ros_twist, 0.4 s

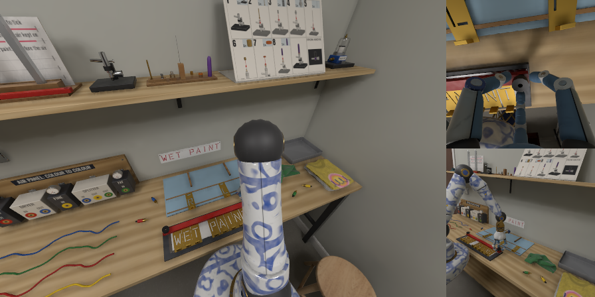R 386 -151 899, -1 0 -100, -59 -80 1, 37, tips 0 -27 147, 22 13 146, -23 13 147. Base. Camera 21 121 1578, 73 -27 -62, -35 -94 0

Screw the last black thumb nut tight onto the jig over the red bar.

twist: {linear: {x: 0.000, y: 0.000, z: 0.000}, angular: {x: 0.02, y: 0.01, z: 2.01}}
gripper: {position: 0.037}
thumb: {thumb_x: 0.000, thumb_y: 0.000, thumb_z: 0.000}
index: {index_x: 0.000, index_y: 0.000, index_z: 0.000}
middle: {middle_x: 0.000, middle_y: 0.000, middle_z: 0.000}
cmd_vel: {linear: {x: 0.000, y: 0.000}, angular: {z: 0.000}}
